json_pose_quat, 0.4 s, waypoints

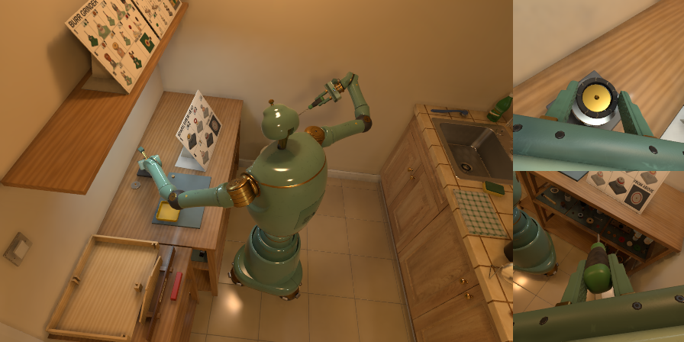R 282 -568 1109, 39 67 -63, 91 -21 35, 29. L 747 332 857, 76 -18 -63, -23 -97 0, 57. Camera -435 762 2195, 41 -49 -77, -70 -71 7
{"right": {"position": [0.282, -0.568, 1.109], "rotation": [0.120, -0.659, -0.619, -0.410], "gripper": 0.029}, "left": {"position": [0.747, 0.332, 0.857], "rotation": [0.051, 0.897, -0.102, 0.428], "gripper": 0.057}}

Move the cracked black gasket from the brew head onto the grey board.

{"right": {"position": [0.281, -0.568, 1.109], "rotation": [0.119, -0.661, -0.616, -0.411], "gripper": 0.000}, "left": {"position": [0.704, 0.313, 0.875], "rotation": [0.051, 0.896, -0.102, 0.429], "gripper": 0.047}}
